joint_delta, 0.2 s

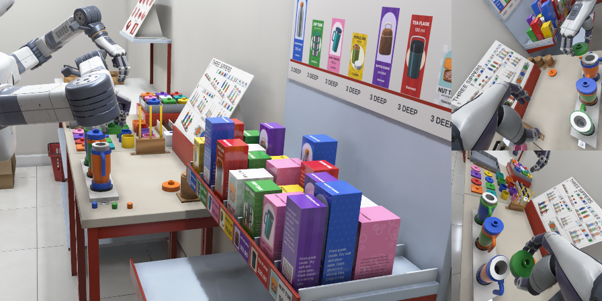R joints 104 44 -86 132 81 -66 45, 406 -41 1062, 1 0 -100, 66 75 0, 51, tips 15 14 125, 24 80 126, 6 80 125, -10 42 56, -22 41 51. L joints 101 72 -66 119 103 -82 12, 443 250 1162, 0 0 -100, -77 64 0, 57, tips 15 -10 125, 24 -82 125, 6 -83 125, -9 -40 66, -21 -39 59. Torso joints 669. Base. Camera 228 -1577 1471, 32 90 -29, 95 -32 5

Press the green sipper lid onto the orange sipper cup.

R534462513540485446643486t504540488i498478496m499480494r500500499l501499501 L500499500500500500500501t500500500i500500500m500500500r500500500l499500499
